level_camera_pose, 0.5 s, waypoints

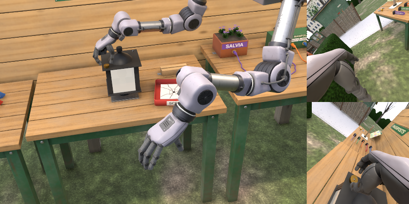R -271 777 1490, 0 100 0, -100 0 -9, 37, tips 16 20 124, 23 72 125, 5 71 125, -11 40 66, -27 38 59. L -5 680 723, 0 100 0, 93 0 36, 96, tips 15 12 123, 26 -105 124, 5 -106 125, -16 -106 122, -40 -102 103. Base. Camera 1026, -3 57 82, 100 4 0
R432694622500600500400500491037t500500500i500500500m500500500r500500500l500500500 L499670431500600500593500536096t500500500i500500500m500500500r500500500l500500500 B500500500

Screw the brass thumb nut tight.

R433694623500600500438500421034t499502499r500500501
